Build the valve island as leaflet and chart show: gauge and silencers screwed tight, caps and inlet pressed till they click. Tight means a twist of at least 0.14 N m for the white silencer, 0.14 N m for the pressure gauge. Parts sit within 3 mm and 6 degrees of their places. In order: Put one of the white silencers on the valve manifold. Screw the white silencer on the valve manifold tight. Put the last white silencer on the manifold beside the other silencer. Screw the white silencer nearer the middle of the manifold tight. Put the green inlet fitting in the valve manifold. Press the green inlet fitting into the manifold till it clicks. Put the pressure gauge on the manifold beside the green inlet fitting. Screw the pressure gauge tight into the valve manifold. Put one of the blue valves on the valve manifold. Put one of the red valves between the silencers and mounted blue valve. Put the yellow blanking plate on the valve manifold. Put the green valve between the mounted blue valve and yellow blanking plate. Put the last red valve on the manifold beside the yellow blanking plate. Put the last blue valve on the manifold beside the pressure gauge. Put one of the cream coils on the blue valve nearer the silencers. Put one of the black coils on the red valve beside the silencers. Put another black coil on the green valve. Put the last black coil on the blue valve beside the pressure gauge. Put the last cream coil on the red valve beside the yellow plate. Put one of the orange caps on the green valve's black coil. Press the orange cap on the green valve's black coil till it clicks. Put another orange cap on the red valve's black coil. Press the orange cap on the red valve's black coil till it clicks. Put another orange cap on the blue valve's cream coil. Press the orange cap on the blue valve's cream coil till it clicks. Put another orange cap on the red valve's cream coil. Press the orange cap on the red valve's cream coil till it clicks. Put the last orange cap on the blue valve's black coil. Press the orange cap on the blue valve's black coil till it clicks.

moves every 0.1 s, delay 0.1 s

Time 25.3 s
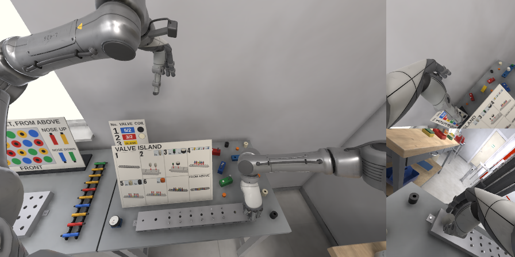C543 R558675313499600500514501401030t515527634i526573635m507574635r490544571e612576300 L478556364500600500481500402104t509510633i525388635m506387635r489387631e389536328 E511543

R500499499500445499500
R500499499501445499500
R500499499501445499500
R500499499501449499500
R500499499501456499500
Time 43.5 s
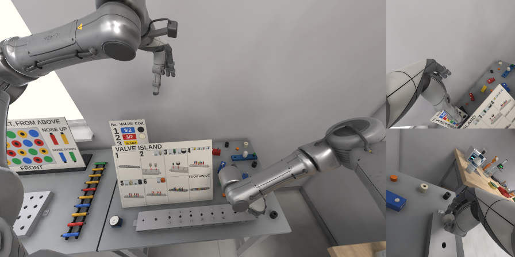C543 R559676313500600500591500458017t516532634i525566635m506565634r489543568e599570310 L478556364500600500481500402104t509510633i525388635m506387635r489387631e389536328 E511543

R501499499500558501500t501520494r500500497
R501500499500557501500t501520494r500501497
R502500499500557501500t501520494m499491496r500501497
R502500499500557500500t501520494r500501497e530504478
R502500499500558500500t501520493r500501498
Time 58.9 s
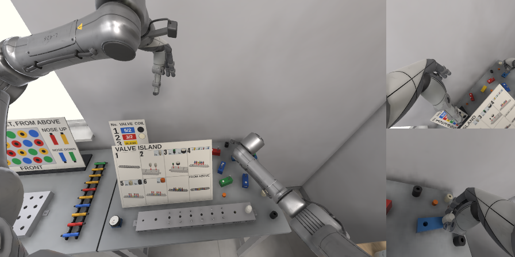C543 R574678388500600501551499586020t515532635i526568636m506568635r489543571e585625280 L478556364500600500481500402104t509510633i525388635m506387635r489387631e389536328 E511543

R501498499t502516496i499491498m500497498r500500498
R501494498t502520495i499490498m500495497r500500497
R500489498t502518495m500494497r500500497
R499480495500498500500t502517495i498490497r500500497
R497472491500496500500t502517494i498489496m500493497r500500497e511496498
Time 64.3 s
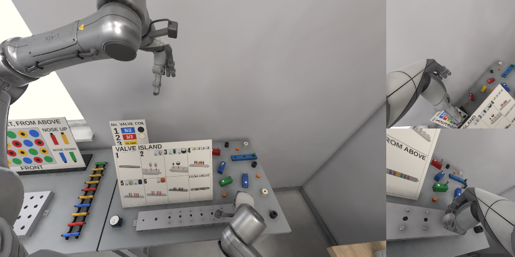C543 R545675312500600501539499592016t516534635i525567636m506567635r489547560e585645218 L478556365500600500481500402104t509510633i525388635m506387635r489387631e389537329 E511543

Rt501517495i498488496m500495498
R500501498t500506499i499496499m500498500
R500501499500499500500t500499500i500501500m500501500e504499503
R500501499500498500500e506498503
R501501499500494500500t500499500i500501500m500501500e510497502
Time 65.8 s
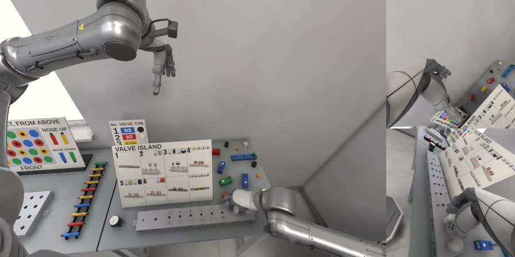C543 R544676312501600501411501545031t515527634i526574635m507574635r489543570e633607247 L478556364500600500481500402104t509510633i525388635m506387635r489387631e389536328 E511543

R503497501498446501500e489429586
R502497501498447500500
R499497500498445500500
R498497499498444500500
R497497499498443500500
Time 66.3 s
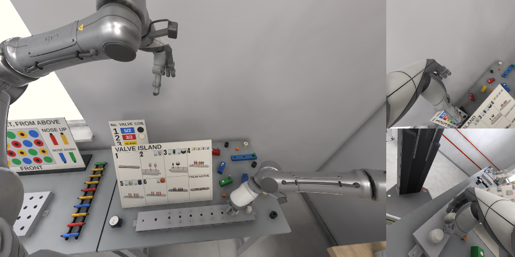C543 R545677312501600502412501452030t515528634i526574635m507574635r489543571e628579283 L478556364500600500481500402104t509510633i525388635m506387635r489387631e389536328 E511543

R498497499498443499500
R499498499499443499500e454500538
R499498499499443499500
R499499499499443498500
R500499500500443498500e456495527
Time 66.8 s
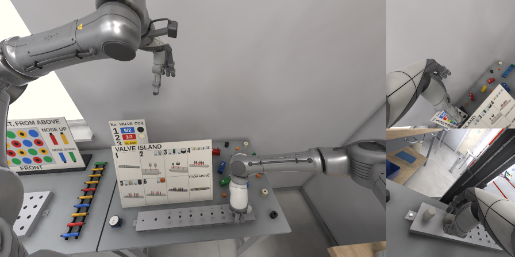C543 R545676311499600500492500400030t515528634i526574635m507574635r489543571e609578301 L478556364500600500481500402104t509510633i525388635m506387635r489387631e389536328 E511543

R500499499500443499500
R500498499500443499500
R500499499501444499500
R500499500501444499500e471490514
R500499499501449499500
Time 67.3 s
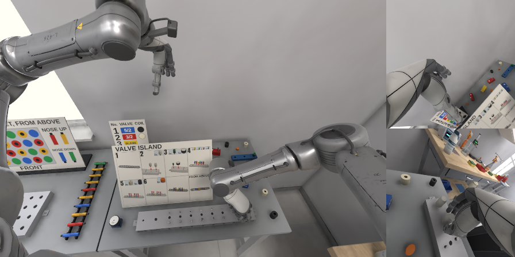C543 R545676312499600500579501439030t515528634i526574635m507574635r489543571e592576312 L478556364500600500481500402104t509510633i525388635m506387635r489387631e389536328 E511543

R500498499501457499500
R500499499501473499500
hold
hold
R501499499500500500500
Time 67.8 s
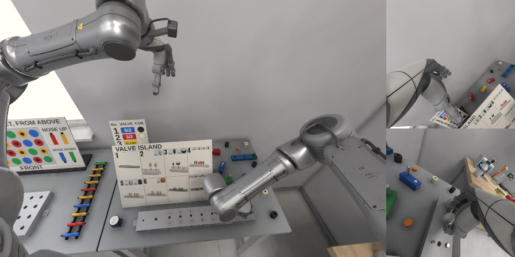C543 R545676312500600500599500486030t515528634i526574635m507574635r489543571e585572315 L478556364500600500481500402104t509510633i525388635m506387635r489387631e389536328 E511543

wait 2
Ri500499500m500499500
R501499499t501504500i500496500m500496500
R501498499500501500500
Ri500496500m500496500
R501499499500501500500t500503500i500496500m500495500
R501499499501502500500t500499500i500496500
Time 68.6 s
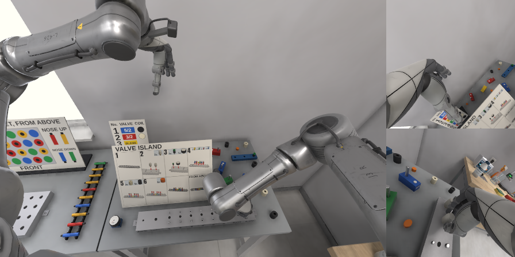C543 R545675312500600500599500485023t515531634i526570635m507570635r489543571e585571315 L478556364500600500481500402104t509510633i525388635m506387635r489387631e389536328 E511543

R501499499501504500500i500496500m500495500
R501500499500508500500i499500500m500495500
R500500499500519500500t500501500i500499500m499500500
R500499499500532501500t501509498i499496499m499497498r500500499
R500499499500544501500t502517495i499492497m499493496r500500497
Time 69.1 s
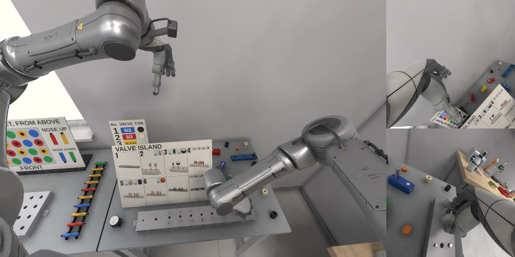C543 R545675312501600501594499465021t515530634i525568636m507566636r489543571e586572315 L478556364500600500481500402104t509510633i525388635m506387635r489387631e389536328 E511543

R501500499500552500500t502521493i498489496m500490495
R501500499500555500500t502520494m500491496r500500497
R501499499500556501500t501520494r500500497e529507485
R502499499500556501500t501519494r500500497
R502499499500556501500t501520494r500500497
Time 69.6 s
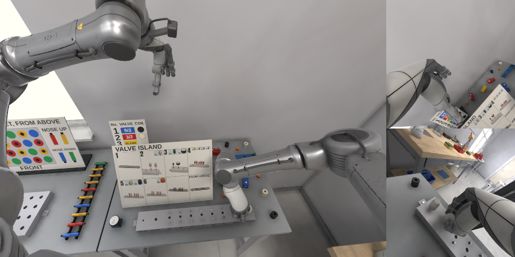C543 R544676312501600501529500404017t516533634i525566635m507565634r489544567e598577309 L478556364500600500481500402104t509510633i525388635m506387635r489387631e389536328 E511543

R502499499500556501500t501520494r500501497e539504475
R502499498500556501500t501520494r500501497
R502499498500556501500t501520494r500501497
R502500498500556501500t501520494r500501497e540502465
R502500498500556501500t501520494
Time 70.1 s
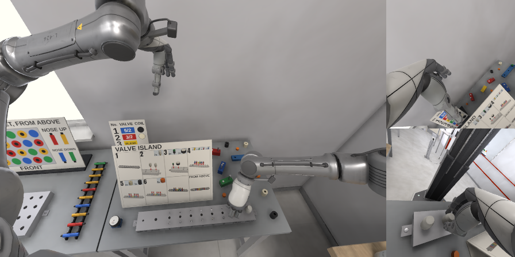C543 R544676312501600500436501423017t516533634i525566635m507565634r489545562e617579295 L478556364500600500481500402104t509510633i525388635m506387635r489387631e389536328 E511543

R502500497501556500500t501519494r500501499
R502500497501555501500t501519494r500501499e533511454
R501500497501554502500t501519494e529531440
R500500496501554502500t501519494
R499500496501555501500t501519494
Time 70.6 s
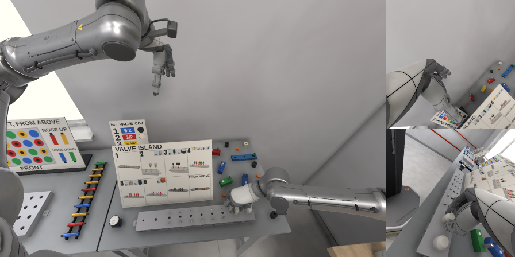C543 R545676312501600499400501500016t516533634i525567635m507565634r489546560e634584273 L478556364500600500481500402104t509510633i525388635m506387635r489387631e389536328 E511543

R499500496501556501500t501519494
R498500497502556500500t501519494e468581416
R499499497502557500500t501519494
R499499497502557500500t501519494m499492497
R499500498501557499500t500519494
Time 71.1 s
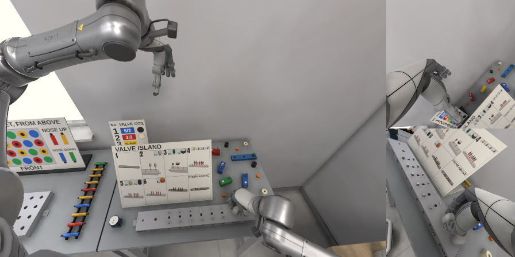C543 R545676313499600499452500588016t516533634i525567635m507565635r489546560e625620234 L477556364500600500481500402104t509510633i525388635m506387635r489387631e388536328 E511543

R498500498501556499500t500519494
R499499498501551498500t500519494i499489497m500492497e423541480
R499499498501543498500t500519494
R499499498500527499500t500519494
R499499499500511499500t500519494
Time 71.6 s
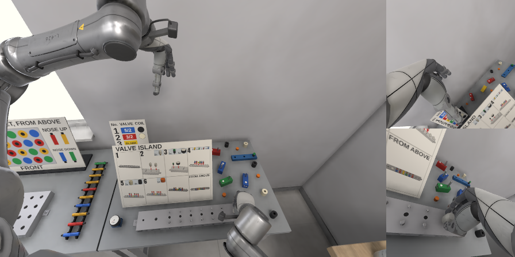C543 R545676312499600500536500593016t516533634i526567635m506565635r489546560e590643218 L478556365500600500481500402104t509510633i525388635m506387635r489387631e389537329 E511543

Rt500519494
Rt500519494
Rt500515495i498491497m500494497
R499500499t500506498i499497499m500498499
R499500499500499500500t500499500i500501500m500501500
R499501499500498500500
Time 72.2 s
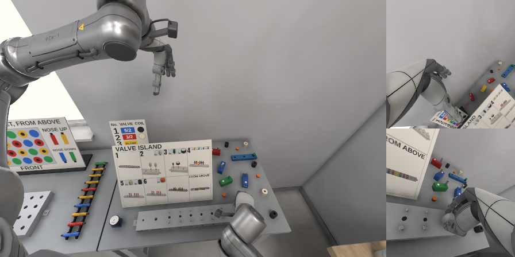C543 R545676312500600500539500592017t516532634i526567635m506565635r489546560e585645218 L478556365500600500481500402104t509510633i525388635m506387635r489387631e389537328 E511543

R499501499500495500500t500499500i500501500m500501500
R499501499500483500500i500501500m500501500
R500500499500470500500t500498500i500503500m500502500e548482507
R501499499500457500500t499495500i500506500m500507500r500499503
R501499499500448501500m501507500r500499506
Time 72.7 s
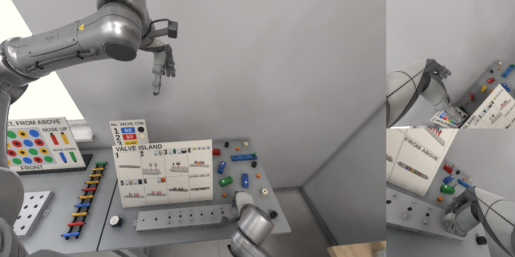C543 R545677312501600500510500599023t515530634i526570636m506568635r489546560e595641219 L478556365500600500481500402104t509510633i525388635m506387635r489387631e389537329 E511543

R501499499500444501500t500497500i499503500m501506500r500499506e577446537
R501498499500443502500t500500501m501502500r500499506
R501498499499443502500t500501500m500499500r500499505
R501498499499444502500m500499500r500499504
R501498500499444501500r500499503
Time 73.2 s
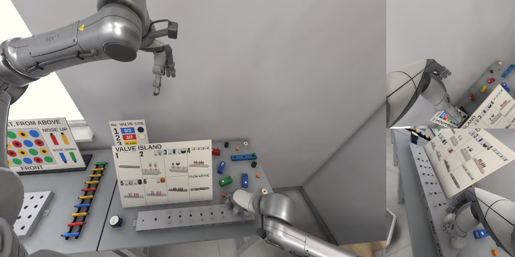C543 R544677312501600501429501571031t515527634i526574636m507575635r489544568e628615239 L478556365500600500481500402104t509510633i525388635m506387635r489387631e389537329 E511543

R502497500499444501500e509420590
R502497501498445501500
R502497501498447500500e476449575
R500496500498446500500
R498497498498444500500
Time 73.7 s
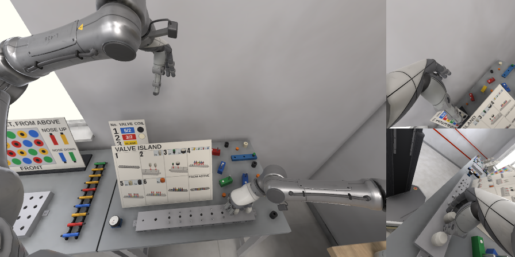C543 R545677312501600502404501473030t515528634i525574636m507574635r489543571e632581278 L478556364500600500481500402104t509510633i525388635m506387635r489387631e389536328 E511543

R497497499498443500500
R498498499498443499500
R499498499499443499500e454499538
R499498499499443499500
R499498499499443498500
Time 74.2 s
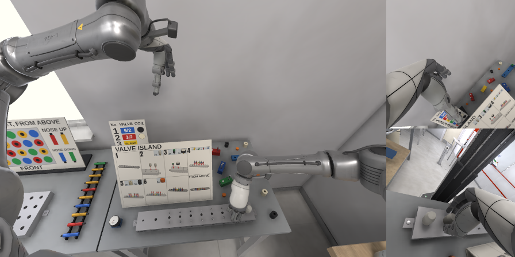C543 R545676312499600501470500404030t515528634i525574636m507574635r489543571e614579298 L478556364500600500481500402104t509510633i525388635m506387635r489387631e389536328 E511543

R499499499500443498500e456496527
R499499499500443499500
R500499499500443499500
R501499499501443498500e468492516
R500499499501443499500
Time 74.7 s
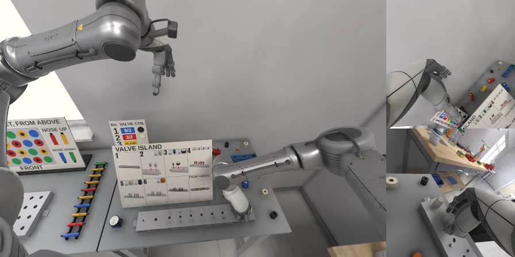C543 R545676312499600499564500423030t515528634i525574636m507574635r489543571e595577310 L478556364500600500481500402104t509510633i525388635m506387635r489387631e389536328 E511543

R500499499501448499500
R500499499501456499500
R500499499501471499500
hold
hold
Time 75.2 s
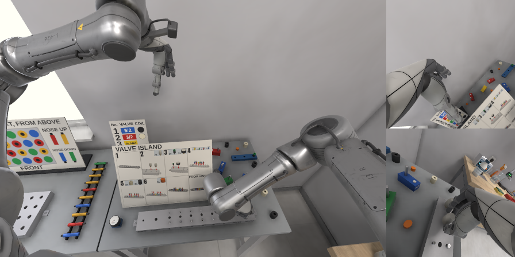C543 R545676312500600500599500483030t515528634i525574636m507574635r489543571e585573315 L478556364500600500481500402104t509510633i525388635m506387635r489387631e389536328 E511543

hold
R501499499t500502500i500497500m500498500
R501498499t501504500i500494500m500495500
hold
R501498500500501500500t501503500i500494500m500495500
Rt500500501i500494500m500495500
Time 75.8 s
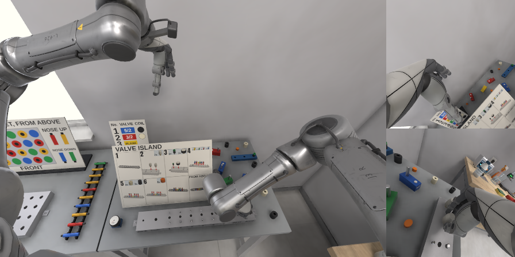C543 R545676312500600500599500485022t515531634i526569636m507570635r489543571e585572315 L478556364500600500481500402104t509510633i525388635m506387635r489387631e389536328 E511543

R501499499500502500500t500498500i500494500m500495500
R501499499500504500500i500499499m500498500
R500499499500508500500t501509497i499496498m500498498r500500499
R499499499500519501500t502517496i498492497m499494497r500500497
R500499498500532501500t502523493i498489496m499491495
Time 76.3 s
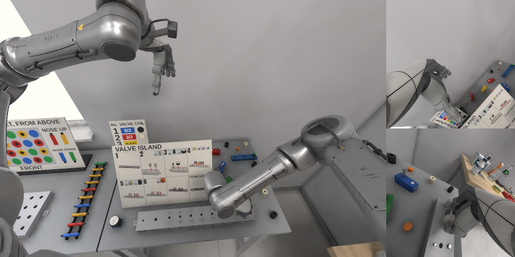C543 R545676312501600500598499479020t515530634i526566635m507566635r489543571e585572315 L478556364500600500481500402104t509510633i525388635m506387635r489387631e389536328 E511543

R501499499500544500500t502520494i498488496m499490496r500500497
R501499499500551500500t501519494i498487496r500500497
R501499499500555500500t501519494r500500497e524508488
R501499499500556501500t501519494r500500497
R501499499500556501500t501520494r500501497
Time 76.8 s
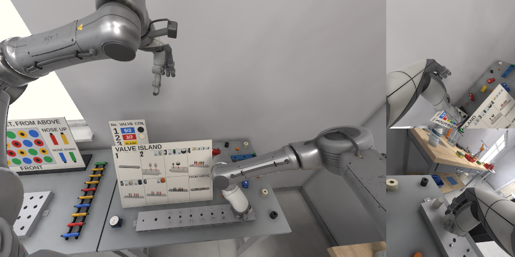C543 R545676312501600500547500412016t516532634i526565636m506565635r489543566e594576310 L478556364500600500481500402104t509510633i525388635m506387635r489387631e389536328 E511543

R501500499500556501500t501520494r500501497e536505479
R501500499500556500500t501520494m500492497r500501497
R501499499501556500500t501520494
R501500499501556501500t501519494r500501498e542503467
R501500499501555501500t501520494
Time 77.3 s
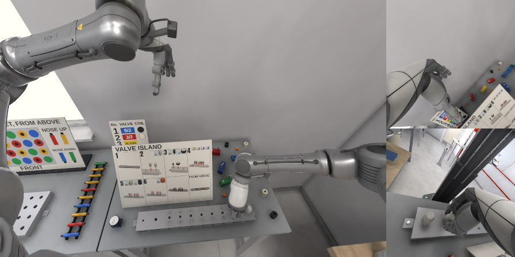C543 R545676312502600500452501412016t516533634i526565636m506565635r489545562e613579299 L478556364500600500481500402104t509510633i525388635m506387635r489387631e389536328 E511543

R502500499501556501500t501520494r500502499
R502500499501556501500t500520494
R502500499501554501500t500519494
R501500498501551502500t500519494i497487495e528530442
R500500498502552501500t500518494
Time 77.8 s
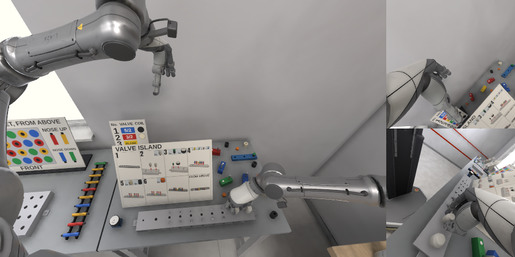C543 R545676312502600499402501481016t516533634i526565636m506566635r489547560e631580280 L478556364500600500481500402104t509510633i525388635m506387635r489387631e389536328 E511543

R500500498502554501500t500519493e506569416
R500500498502555500500t500519493
R500500498502556500500t500519494
R500500498502557499500t500519494
R500500499502557499500t500519494
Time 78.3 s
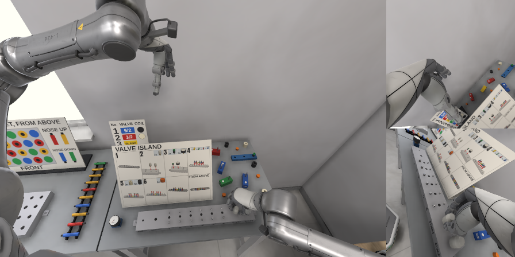C543 R544676312499600498434501575016t516533634i526565636m506565635r489547560e631612242 L478556364500600500481500402104t509510633i525388635m506387635r489387631e389536328 E511543

R500500499502557499500t500519494
R500499499502556499500t500519494
R500499498501551498500t499519494e424541479
R500499498500544498500t499519494
R500499498500528498500t499519494
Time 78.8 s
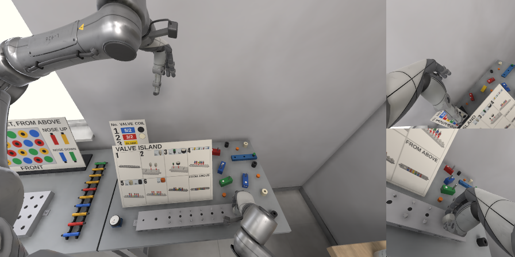C543 R545676313499600500522500597016t516533634i526565635m506565635r489547560e597640220 L478556365500600500481500402104t509510633i525388635m506387635r489387631e389537329 E511543

R500499498500512499500t499519494m500493497
R500499498501503499500t499519494
Rt499519494
Rt499519494
Rt499516495i498489496m500493497
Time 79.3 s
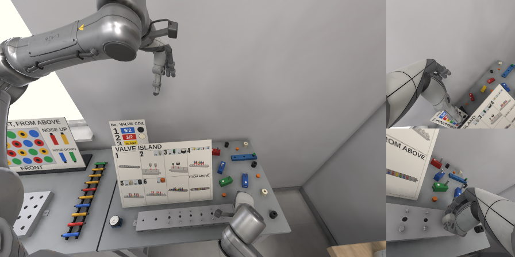C543 R545676312500600501540499592016t516533634i526565635m506565635r489547560e585645218 L478556364500600500481500402104t509510633i525388635m506387635r489387631e389537328 E511543

Rt499507498i499495499m500497499
R501500499500499500500t500499500i500501500m500501500
R501501499500498500500
R500501499500496500500t500499500i500501500m500501500
R500501499500485500500i500501500m500501500e525492505
R500500499500471500500t500498500i500502500m500502500
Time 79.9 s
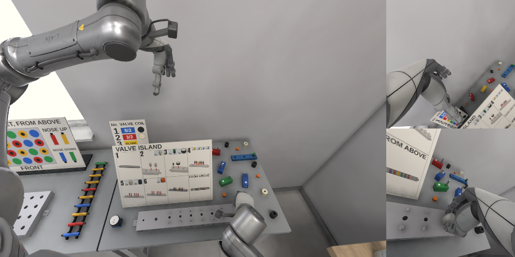C543 R545676313500600501537499593020t515531634i526567636m506567635r489547560e586644219 L478556365500600500481500402104t509510633i525388635m506387635r489387631e389537329 E511543

R501499499500457500500t499495500i499506500m500506500r500499502
R501499499500448500500t499494500i499507500m500508500r500499505e574458524
R501499499500444501500t500497500i500505500m500506500r500499506
R501498499499443502500t500501500m500502500r500499506
R500498499499443502500r500499505
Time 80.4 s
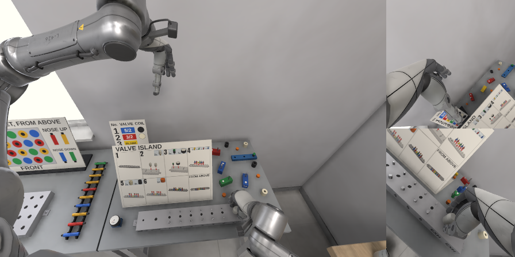C543 R544677313502600501464500593033t514525634i525574636m506575635r489545565e616628228 L478556365500600500481500402104t509510633i525388635m506387635r489387631e389537329 E511543

R500498499499444502500m501499500r500498504
R501498499499444501500r500499503
R502498500499444501500
R502497501499445501500r500500501
R502497502498446501500e476444578
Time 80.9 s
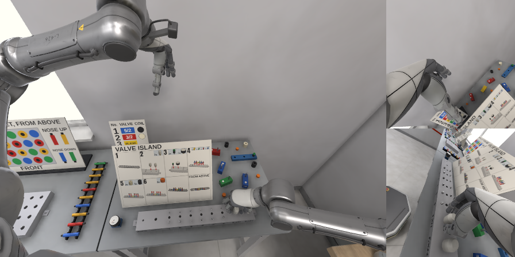C543 R544677312501600501402501521030t515528634i526574636m507574635r489544571e635593263 L478556364500600500481500402104t509510633i525388635m506387635r489387631e389536328 E511543

R500496500498446500500
R498496498498444500500
R498497498498443500500
R498498498498443499500e455501541
R498498499499443499500
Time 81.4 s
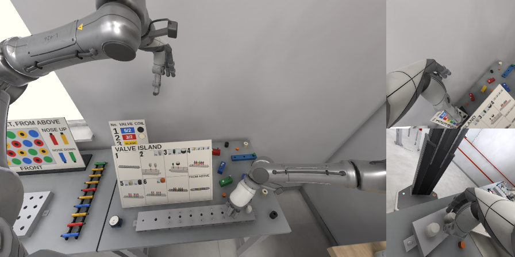C543 R545677312500600502421501439030t515528634i526574636m507574635r489544571e622578291 L478556364500600500481500402104t509510633i525388635m506387635r489387631e389536328 E511543

R498498500499443499500
R499499499499443498500e453497531
R499499499500443498500
R499499499500443498500
R500499498500443499500e461494520
